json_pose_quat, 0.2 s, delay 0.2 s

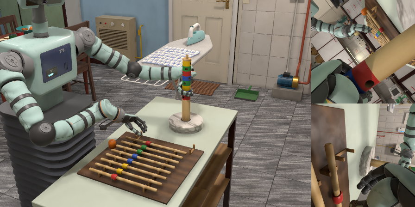R 463 62 898, 74 -1 -67, 1 100 0, 22, tips 13 22 104, 18 57 106, 3 57 105. L 590 312 1001, 82 -55 -17, 54 83 -10, 0, tips 13 -33 101, 16 -45 101, 4 -43 101. Base. Camera 1141 -1078 1657, -42 80 -42, 89 46 -2
{"right": {"position": [0.463, 0.062, 0.898], "rotation": [0.406, 0.006, 0.914, -0.003], "gripper": 0.022, "thumb": [0.013, 0.022, 0.104], "index": [0.018, 0.057, 0.106], "middle": [0.003, 0.057, 0.105]}, "left": {"position": [0.590, 0.312, 1.001], "rotation": [0.605, 0.185, 0.743, -0.220], "gripper": 0.000, "thumb": [0.013, -0.033, 0.101], "index": [0.016, -0.045, 0.101], "middle": [0.004, -0.043, 0.101]}, "base": [0.000, 0.000, 0.000]}

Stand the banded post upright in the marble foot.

{"right": {"thumb": [0.013, 0.022, 0.105], "middle": [0.004, 0.056, 0.105]}, "left": {"position": [0.589, 0.311, 1.002], "rotation": [0.602, 0.185, 0.745, -0.220], "gripper": 0.007, "thumb": [0.013, -0.027, 0.101], "index": [0.015, -0.051, 0.102], "middle": [0.004, -0.050, 0.102]}}
